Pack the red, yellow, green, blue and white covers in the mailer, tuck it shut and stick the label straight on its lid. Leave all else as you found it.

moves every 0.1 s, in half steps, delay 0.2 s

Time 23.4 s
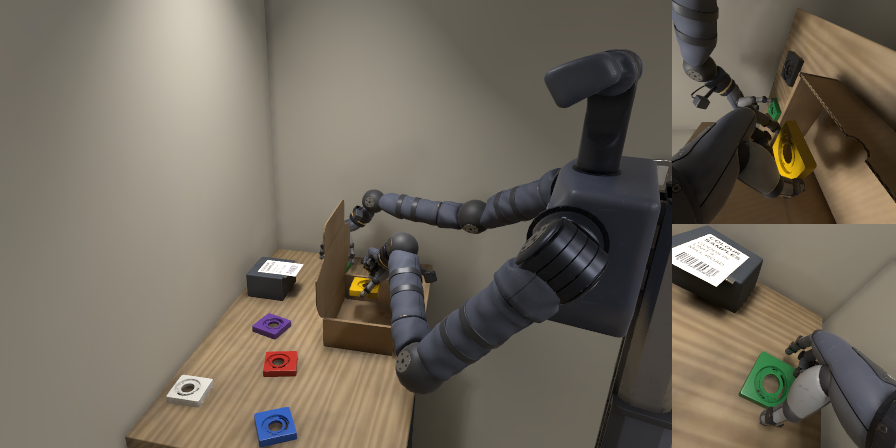C523 R502687615495599485406500533061t515495624i515599625m506543574r490541566l478539560e598635579 L522676549445582513477500403046t515495625i515412626m506455562r490457556l478458551e543658444

R500510498 L502544500
L502532500
R500500500 L500524500
L500522498
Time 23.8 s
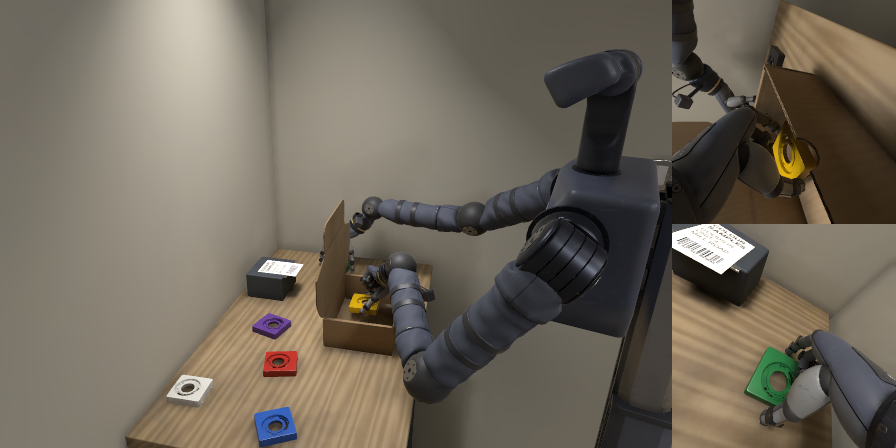C523 R501689614494599485406500533061t515495624i515599625m506543574r490541566l478539560e597635578 L522685549445582513477500403046t515495625i515412626m506455562r490457556l478458551e546660442

L500512498
hold
hold
Rt500509500i500490500 L500500500t500489500i501511500
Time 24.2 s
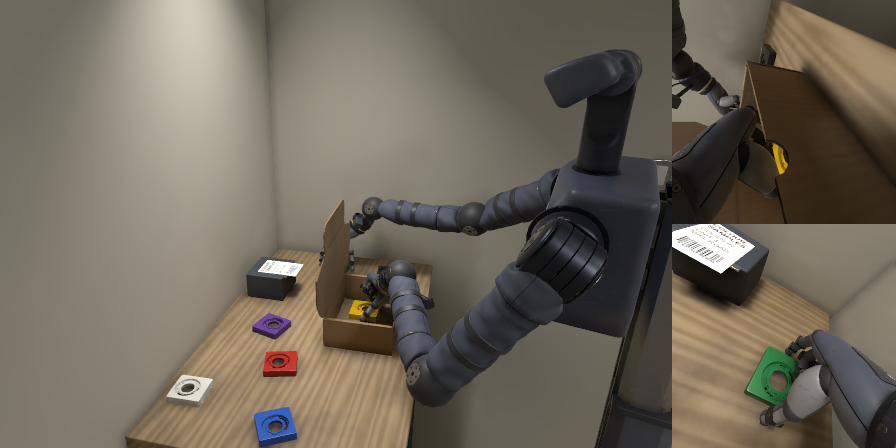C523 R501690614494599485406500533061t515495624i515598625m506543574r490541566l478539560e597635578 L522689549445582513477500403046t515495625i515412626m506455562r490457556l478458551e547661441

Rt500513500i500486500 Lt500499500i500501500
Rt500512500i500488500 Lt500502500i500499500
Rt500504501i500496501 Lt500503500i500497500
Rt500511501i500489501m500500497r500500497l501500498 Lt500503500i500497500
Rt501519500i501480500 Lt500504500i500495500m500501503r500501502l500501501
